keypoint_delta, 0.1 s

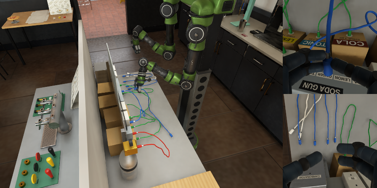R -66 879 1602, 5 98 -17, 44 -18 -88, 22, tips 0 -20 129, 12 19 130, -12 19 131. L -55 926 1099, -30 95 12, 17 18 -97, 7, tips 0 10 126, 12 -14 129, -12 -15 131. Base. Camera 1229, -1 66 75, 100 2 0

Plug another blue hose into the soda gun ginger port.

R500500500498501504502499496t500500500i500501500m500500500 L441543508543508509546512496t500486490i500512494m500516491 B500500500
